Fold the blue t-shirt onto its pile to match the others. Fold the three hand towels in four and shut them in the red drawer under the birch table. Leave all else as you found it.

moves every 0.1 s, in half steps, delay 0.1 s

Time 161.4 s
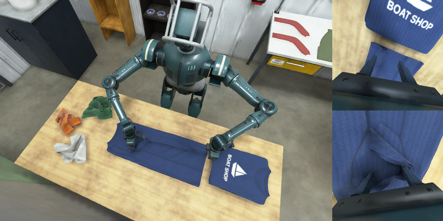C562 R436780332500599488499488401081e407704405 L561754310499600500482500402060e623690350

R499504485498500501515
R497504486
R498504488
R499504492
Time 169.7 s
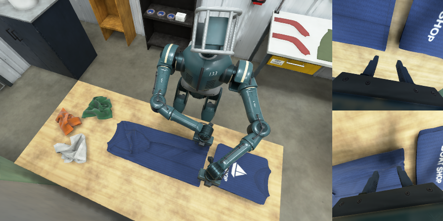C562 R548759324501600500594499466051e483696364 L548758268494598484594500465050e610696324

R529534494 L470538514
R526536496 L475538512
R522538497 L479540509
R518542498 L483544506
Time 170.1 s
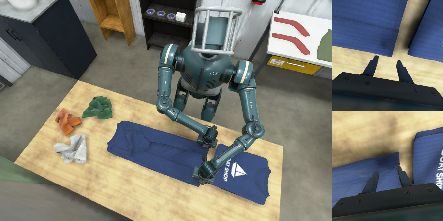C562 R554766323500600501594500465051e491700363 L542766271494599484594500465050e605700324

R514544498 L486546504
R512542498 L488544504
R508538499 L492538503e486514504
R504532501 L496530503e490506501
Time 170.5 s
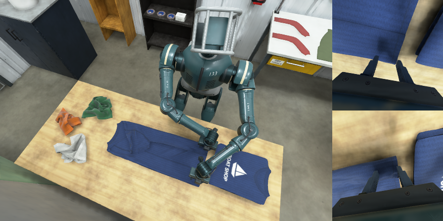C562 R557775323500600501594500465051e496705364 L539775272494599484594500465050e600705326

R502522500 L498522500e490508501
R502512500
L500504500
hold
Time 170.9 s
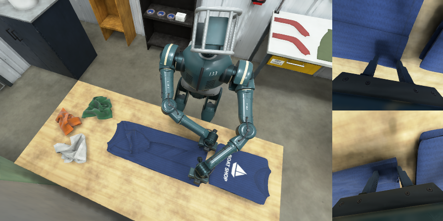C562 R557779323500600500594500465051e498707365 L538779272494598484594500465050e599706326

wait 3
R500502500 L500502500
R500504500 L500506500
R500506500 L500508500
L500508500
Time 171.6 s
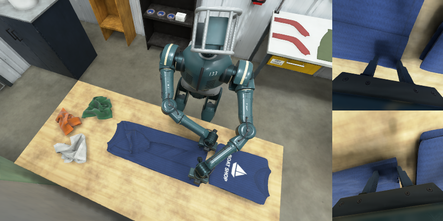C562 R557780323500600500594500465051e498708365 L538780272494598484594500465050e599707326

R500504500 L500506500
R500504500 L500506500
L500506500
R500502500 L500506500
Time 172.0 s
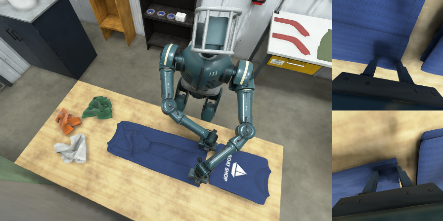C562 R557780323500600500594500465051e498708365 L539781272494598484594500465050e598707326

R500504500 L500506500
R500506500 L500508500
R500506500 L500508500
hold
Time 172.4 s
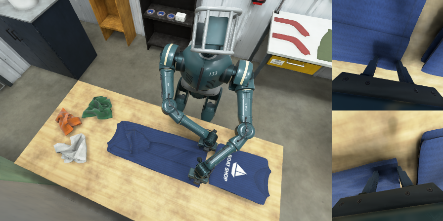C562 R557781323500600500594500465051e498708365 L539782272494598484594500465050e598708327

hold
R500504500 L500508500
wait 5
R500504500
R500506500
R500506500500500500500
hold
hold
R500506500
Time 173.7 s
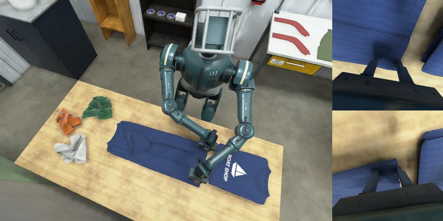C562 R557782323500600500594500465051e498709365 L539782272494598483594500465050e598708327

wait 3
R498506500500500500492 L498508500500500500493
R496506501 L496508503
R492506501500500500490 L494508503500500500490
R492506503500500500494 L492508503502500500490
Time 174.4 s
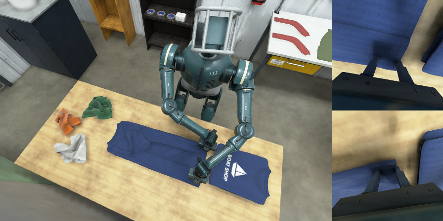C562 R557782323500600500594500465039e498709365 L538782272494598483594499465050e597708327

R492506503502500500495 L492508503502500500490
R490506503502500500500 L492508503500500502490
R490506501500500500493 L492508503500500502490
R490508501500500500500 L493508505502500500490
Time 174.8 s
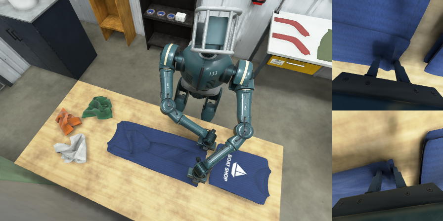C562 R556782324500600500594500465028e496708365 L537782272494598483594500465035e596708327

R492508503502500500493 L493508505502500500490
R490506503 L492508503
R492506503500500500493 L494508503500500500490
R490506501 L494508503500500500490
